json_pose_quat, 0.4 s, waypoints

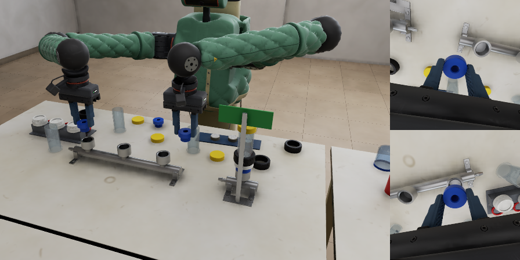R 907 -127 141, 0 0 -100, 0 -100 0, 40. L 876 195 151, -1 0 -100, 0 -100 0, 40. Base. Camera 1670 494 612, -83 -28 -48, -33 95 1
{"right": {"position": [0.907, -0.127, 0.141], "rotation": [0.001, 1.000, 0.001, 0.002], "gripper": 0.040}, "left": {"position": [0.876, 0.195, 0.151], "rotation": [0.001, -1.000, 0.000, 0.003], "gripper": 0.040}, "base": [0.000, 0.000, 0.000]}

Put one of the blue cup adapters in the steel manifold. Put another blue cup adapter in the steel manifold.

{"right": {"position": [0.906, -0.128, 0.140], "rotation": [0.001, 1.000, 0.000, -0.001], "gripper": 0.029}, "left": {"position": [0.903, 0.133, 0.141], "rotation": [0.000, -1.000, 0.000, 0.001], "gripper": 0.029}, "base": [0.000, 0.001, 0.000]}
